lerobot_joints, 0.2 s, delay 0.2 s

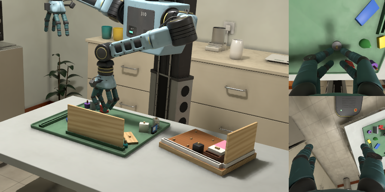R joints 119 51 -98 107 -69 98 147, 432 -197 294, 0 0 -100, 0 100 0, 112, tips 19 -66 131, 19 66 131, -19 66 131, -19 -66 131. L joints 97 50 -116 114 -95 70 -6, 420 186 54, 0 0 -100, 34 -94 0, 15, tips 18 15 131, 19 -15 131, -19 -16 131, -19 15 131. Torso joints 705. Base. Camera 1240 1401 577, -61 -73 -31, -78 63 6
{"right_j1.pos": 118.8, "right_j2.pos": 51.1, "right_j3.pos": -98.5, "right_j4.pos": 107.5, "right_j5.pos": -68.6, "right_j6.pos": 98.1, "right_j7.pos": 146.5, "right_grip.pos": 100, "right_thumb_x.pos": 18.6, "right_thumb_y.pos": -65.9, "right_thumb_z.pos": 131.2, "right_index_x.pos": 18.6, "right_index_y.pos": 65.7, "right_index_z.pos": 131.2, "right_middle_x.pos": -18.6, "right_middle_y.pos": 65.7, "right_middle_z.pos": 131.2, "right_ring_x.pos": -18.6, "right_ring_y.pos": -65.7, "right_ring_z.pos": 131.2, "left_j1.pos": 96.6, "left_j2.pos": 49.5, "left_j3.pos": -115.5, "left_j4.pos": 113.6, "left_j5.pos": -94.5, "left_j6.pos": 69.6, "left_j7.pos": -6.2, "left_grip.pos": 13, "left_thumb_x.pos": 18.4, "left_thumb_y.pos": 15.4, "left_thumb_z.pos": 131.2, "left_index_x.pos": 18.6, "left_index_y.pos": -15.3, "left_index_z.pos": 131.4, "left_middle_x.pos": -18.6, "left_middle_y.pos": -15.5, "left_middle_z.pos": 131.0, "left_ring_x.pos": -18.6, "left_ring_y.pos": 15.1, "left_ring_z.pos": 130.8, "t1.pos": 704.8, "forward.pos": 0.0, "left.pos": 0.0, "turn_left.pos": 0.0}

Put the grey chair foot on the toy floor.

{"right_j1.pos": 118.9, "right_j2.pos": 51.2, "right_j3.pos": -98.5, "right_j4.pos": 107.5, "right_j5.pos": -68.6, "right_j6.pos": 98.1, "right_j7.pos": 146.5, "right_grip.pos": 100, "right_thumb_x.pos": 18.6, "right_thumb_y.pos": -65.8, "right_thumb_z.pos": 131.2, "right_index_x.pos": 18.6, "right_index_y.pos": 65.7, "right_index_z.pos": 131.2, "right_middle_x.pos": -18.6, "right_middle_y.pos": 65.7, "right_middle_z.pos": 131.2, "right_ring_x.pos": -18.6, "right_ring_y.pos": -65.7, "right_ring_z.pos": 131.2, "left_j1.pos": 93.5, "left_j2.pos": 48.2, "left_j3.pos": -116.2, "left_j4.pos": 111.8, "left_j5.pos": -97.0, "left_j6.pos": 67.4, "left_j7.pos": 3.7, "left_grip.pos": 13, "left_thumb_x.pos": 18.4, "left_thumb_y.pos": 15.4, "left_thumb_z.pos": 131.2, "left_index_x.pos": 18.6, "left_index_y.pos": -15.3, "left_index_z.pos": 131.4, "left_middle_x.pos": -18.6, "left_middle_y.pos": -14.7, "left_middle_z.pos": 131.3, "left_ring_x.pos": -18.6, "left_ring_y.pos": 14.6, "left_ring_z.pos": 130.8, "t1.pos": 704.8, "forward.pos": 0.0, "left.pos": 0.0, "turn_left.pos": 0.0}
